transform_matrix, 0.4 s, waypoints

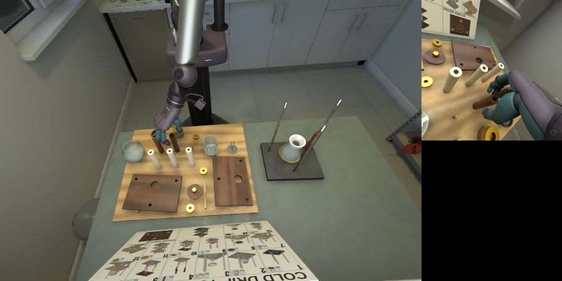R 533 -63 100, 0 0 -100, 65 -76 0, 34, tips 15 22 125, 24 71 125, 7 72 125, -10 40 66, -21 39 60. Base. Camera 955 91 662, -58 -2 -82, 4 100 -5
matrix: 0.763 0.646 0.003 0.533 0.646 -0.763 0.003 -0.063 0.005 0.000 -1.000 0.100; gripper: 0.034; thumb: 0.015 0.022 0.125; index: 0.024 0.071 0.125; middle: 0.007 0.072 0.125; ring: -0.010 0.040 0.066; little: -0.021 0.039 0.060
base: 0.000 0.000 0.000

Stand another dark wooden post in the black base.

matrix: 0.763 0.646 0.003 0.533 0.646 -0.763 0.003 -0.063 0.004 -0.001 -1.000 0.100; gripper: 0.020; thumb: 0.016 0.033 0.125; index: 0.022 0.067 0.126; middle: 0.005 0.068 0.126; little: -0.021 0.039 0.059
